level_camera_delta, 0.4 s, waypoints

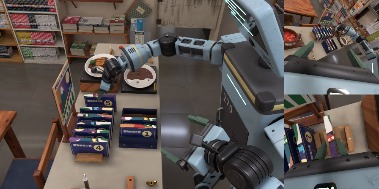R -219 862 1018, -42 91 1, 3 0 100, 33. L 111 499 424, -51 42 75, 63 -41 66, 110. Base. Camera 977, 1 64 77, 100 -2 0

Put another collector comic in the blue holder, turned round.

R500507500500500500500 L500500500
